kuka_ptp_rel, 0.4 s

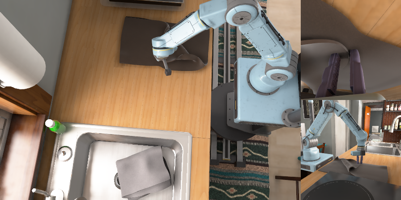R joints 12 37 15 105 -44 47 65, 574 -40 938, 5 -18 -98, 79 61 -7, 18. Torso joints 540. Base. Camera 569 486 2057, 3 -27 -96, -100 -9 0

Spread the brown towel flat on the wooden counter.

PTP_REL {A1 0.96, A2 -1.23, A3 -0.27, A4 2.29, A5 0.14, A6 -1.47, A7 0.05}
GRIP(0.0)
